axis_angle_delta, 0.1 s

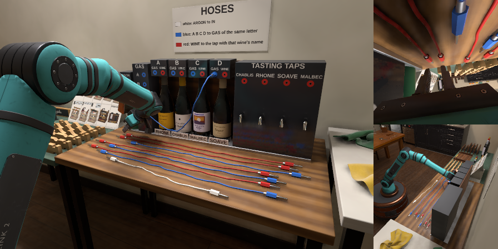R 948 319 50, 14 75 -64, -99 12 -7, 26. Camera 99 -403 427, 86 41 -32, 42 -91 -3

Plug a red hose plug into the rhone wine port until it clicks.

position: 0.0 0.0 0.0; rotation: -0.29 0.72 0.63 0.2
